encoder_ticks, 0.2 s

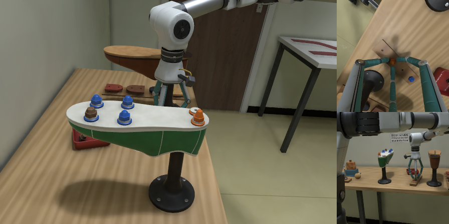R joints 89 65 -103 85 -91 73 -159, 534 -389 41, -1 0 -100, 100 1 -1, 26, tips 0 -20 200, 17 9 200, -17 10 199. Torso joints 331. Camera 663 265 477, -17 -84 -51, -98 15 9
3064,2785,872,3021,1017,2884,235,26,0,-20,200,17,9,200,-17,10,199,331

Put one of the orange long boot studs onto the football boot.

3069,2784,860,3021,1019,2876,235,26,0,-19,200,17,9,200,-17,10,199,331
